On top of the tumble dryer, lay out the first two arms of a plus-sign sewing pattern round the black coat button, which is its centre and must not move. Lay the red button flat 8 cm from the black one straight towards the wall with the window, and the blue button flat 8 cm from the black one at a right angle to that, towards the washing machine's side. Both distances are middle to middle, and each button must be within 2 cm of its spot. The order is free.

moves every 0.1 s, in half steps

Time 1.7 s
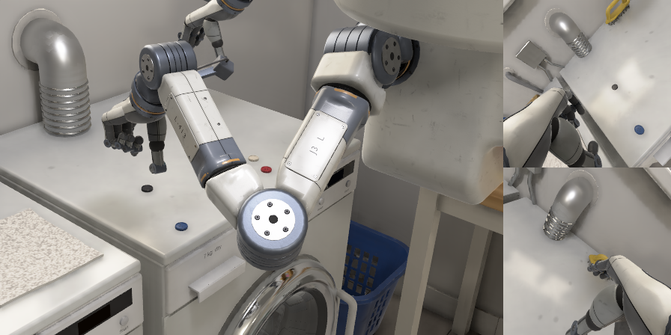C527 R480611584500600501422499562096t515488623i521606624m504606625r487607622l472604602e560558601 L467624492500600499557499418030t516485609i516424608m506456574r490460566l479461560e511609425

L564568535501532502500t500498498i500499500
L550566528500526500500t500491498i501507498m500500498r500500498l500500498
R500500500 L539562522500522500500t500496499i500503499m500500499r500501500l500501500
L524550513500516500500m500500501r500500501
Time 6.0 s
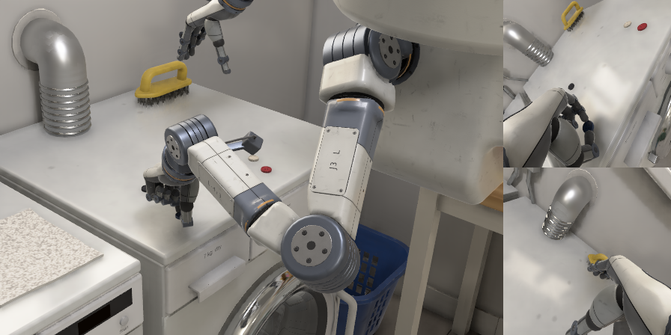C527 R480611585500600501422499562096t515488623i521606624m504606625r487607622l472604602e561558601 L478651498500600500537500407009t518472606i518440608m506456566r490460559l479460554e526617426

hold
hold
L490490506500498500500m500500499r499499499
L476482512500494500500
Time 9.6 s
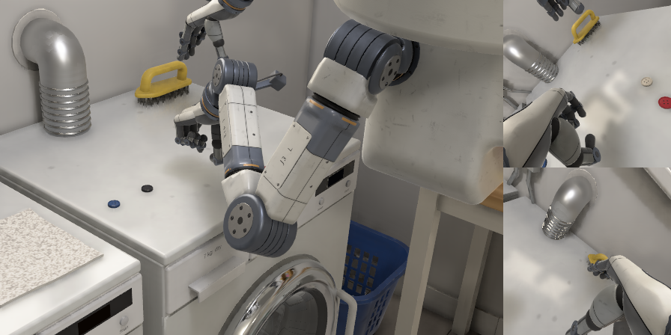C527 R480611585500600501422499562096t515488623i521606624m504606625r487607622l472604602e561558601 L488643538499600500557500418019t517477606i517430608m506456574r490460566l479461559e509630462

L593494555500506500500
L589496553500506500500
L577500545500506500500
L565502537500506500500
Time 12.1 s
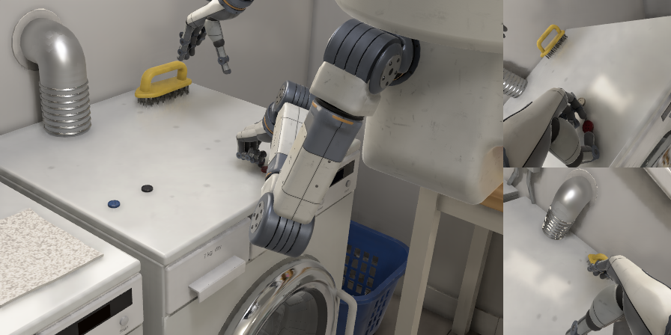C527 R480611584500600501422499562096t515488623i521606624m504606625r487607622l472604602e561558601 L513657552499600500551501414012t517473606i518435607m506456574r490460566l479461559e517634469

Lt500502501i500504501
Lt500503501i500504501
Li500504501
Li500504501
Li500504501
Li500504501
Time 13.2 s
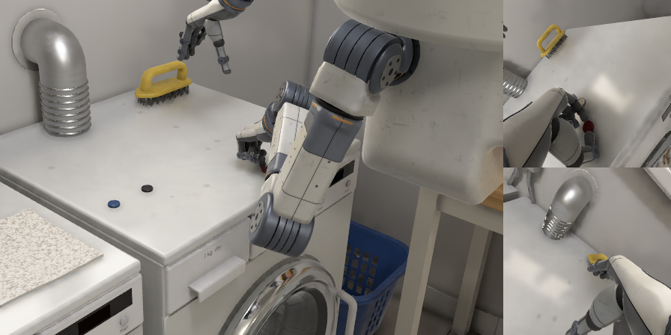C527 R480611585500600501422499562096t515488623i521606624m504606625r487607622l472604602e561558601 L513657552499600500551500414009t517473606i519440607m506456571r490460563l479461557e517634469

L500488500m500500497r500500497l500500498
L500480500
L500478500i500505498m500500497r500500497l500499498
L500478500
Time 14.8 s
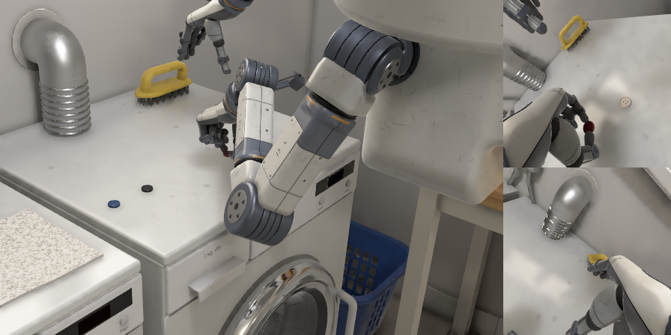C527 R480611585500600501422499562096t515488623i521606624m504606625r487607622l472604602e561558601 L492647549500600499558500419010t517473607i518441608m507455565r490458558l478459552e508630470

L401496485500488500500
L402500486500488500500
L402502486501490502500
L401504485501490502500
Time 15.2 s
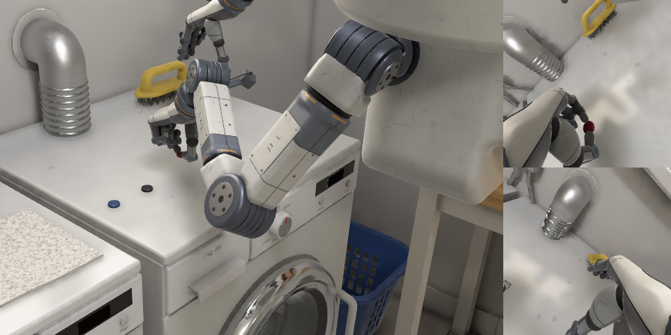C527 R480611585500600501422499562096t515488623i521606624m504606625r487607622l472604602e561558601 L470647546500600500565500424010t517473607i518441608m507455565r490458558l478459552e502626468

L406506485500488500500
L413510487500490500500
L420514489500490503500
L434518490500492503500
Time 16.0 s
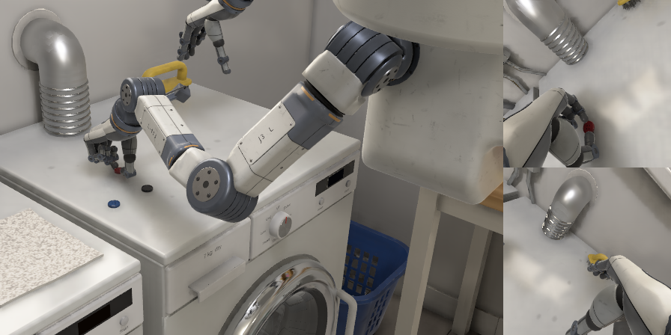C527 R480611585500600501422499562096t515488623i521606624m504606625r487607622l472604602e561558601 L443656542500600500572500431010t517473607i518441608m507455565r490458558l478459552e495621470

L497522500
L500514500t500499500i501502499
L502510499t500499500i500500501
L502508499499500498500t500502500i500498500
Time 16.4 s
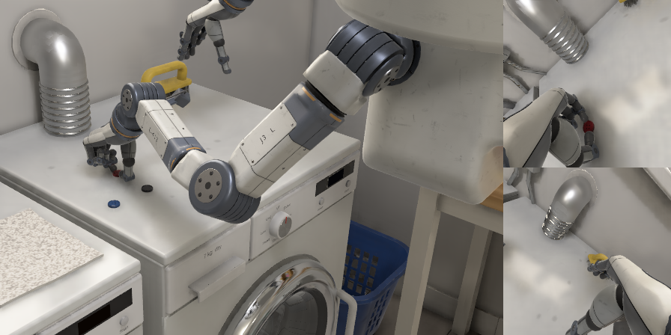C527 R480611585500600501422499562096t515488623i521606624m504606625r487607622l472604602e561558601 L443657542499600500573501431010t517472607i518440608m507455565r490458558l478459552e496622470

Lt499505500i499496500
Lt499508501i498488500m500501502r500500502l500500502
Lt499509502i498487500m500501505r500501504l500501504
Lt499508501i498488500m500500506
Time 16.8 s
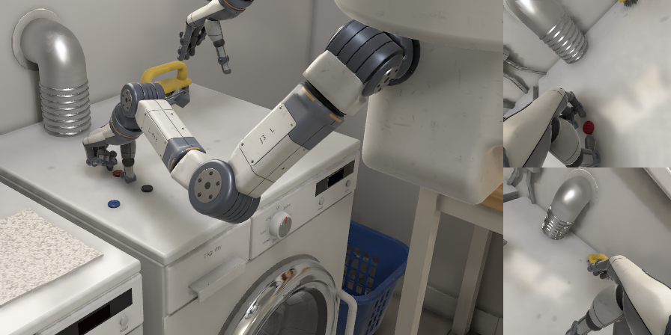C527 R480611585500600501422499562096t515488623i521606624m504606625r487607622l472604602e561558601 L443657542499600500573501431021t516479606i517429607m507456568r490459561l478459555e496622470

L502498499t500506500i499493500m500500506r500500504l501502504
L503482497t501501500i500500501m500500505r500501505l501501504
L501454492t503500503i500500504r500501503l501501503
L499430483500498500500t501506512i498490514r500500502
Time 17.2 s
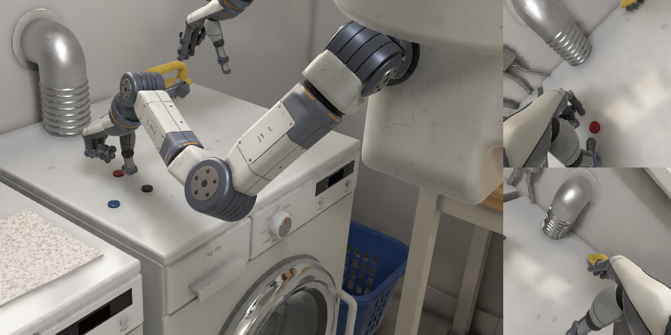C527 R480611585500600501422499562096t515488623i521606624m504606625r487607622l472604602e561558601 L443650541499600500573500431026t518482608i516425610m507456574r490460565l479461559e495621469

L498420467t499519517i498474516
L499416449502498499500t496528512i500473510
L500420435502498499500t500522504i501485502
L499430425499496498500t500510499i501494499
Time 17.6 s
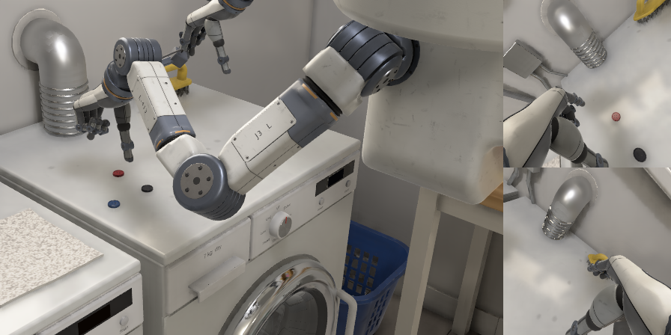C527 R480611585500600501422499562096t515488623i521606624m504606625r487607622l472604602e561558601 L443632529499600500574501433068t516510624i515397624m507456574r490460566l479461559e491616462

L498442426499496498500t500504499
L498452433
L500464445499498498500
L499476459
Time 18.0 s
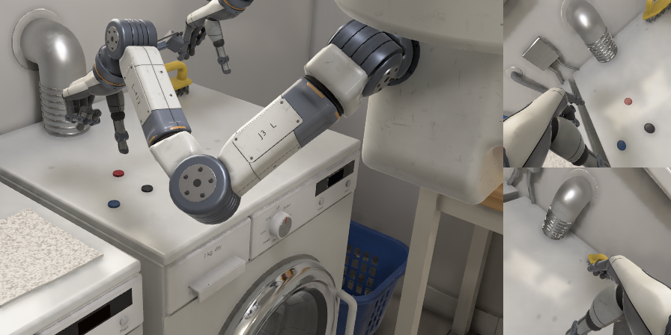C527 R480611585500600501422499562096t515488623i521606624m504606625r487607622l472604602e561558601 L443623516499600500575500434072t515512623i515395624m507456574r490460566l479461559e490611453

L499488477
L499496490
L500500497
hold
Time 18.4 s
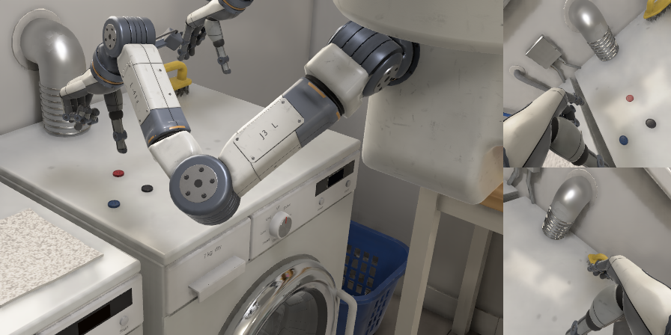C527 R480611585500600501422499562096t515488623i521606624m504606625r487607622l472604602e561558601 L443622514500600500575500434072t515512623i515395624m507456574r490460566l479461559e490611450

L500500500
hold
hold
hold
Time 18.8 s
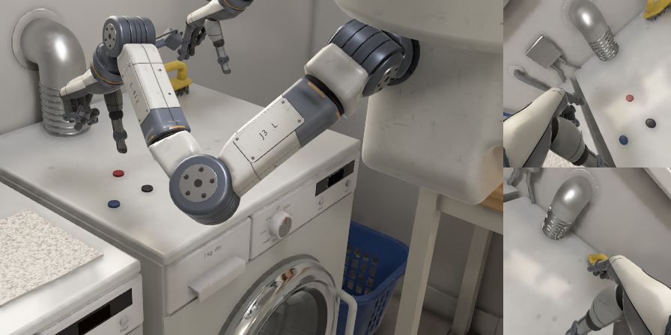C527 R480611585500600501422499562096t515488623i521606624m504606625r487607622l472604602e561558601 L443622514500600499575500434072t515512623i515395624m507456574r490460566l479461559e490610450

hold
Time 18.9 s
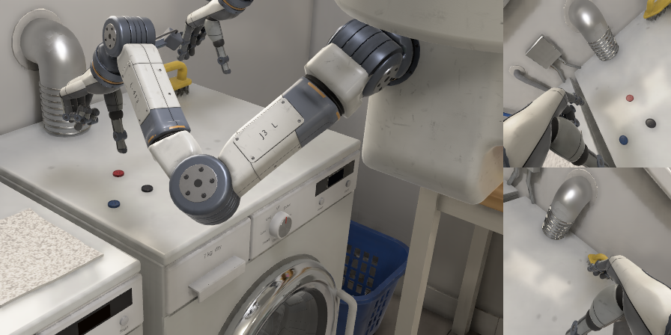C527 R480611585500600501422499562096t515488623i521606624m504606625r487607622l472604602e561558601 L443622514500600499575500434072t515512623i515395624m507456574r490460566l479461559e490610450

hold
hold
hold
hold
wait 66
done
